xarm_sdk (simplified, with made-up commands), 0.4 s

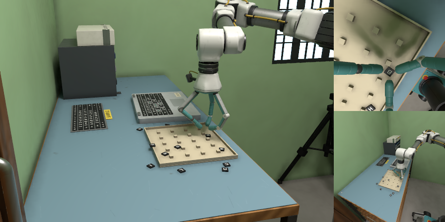R 486 -174 9, 0 -1 -100, -100 3 0, 24, tips 0 -19 167, 15 9 167, -16 9 167. Base. Camera 796 733 415, -19 -93 -33, -98 20 0
arm.set_servo_cartesian([486.1, -174.0, 9.3, 179.8, -0.4, -91.6])
arm.set_gripper_position(114)
arm.move_thumb(0.0, -18.5, 167.5)
arm.move_index(15.4, 8.9, 167.2)
arm.move_middle(-15.8, 9.0, 167.3)
base.move(0.0, 0.0, 0.0)

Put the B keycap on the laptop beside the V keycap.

arm.set_servo_cartesian([484.5, -171.8, 7.4, 179.7, -0.1, -90.9])
arm.set_gripper_position(116)
arm.move_thumb(0.0, -18.2, 166.8)
arm.move_index(15.5, 9.0, 167.1)
arm.move_middle(-15.4, 8.5, 167.1)
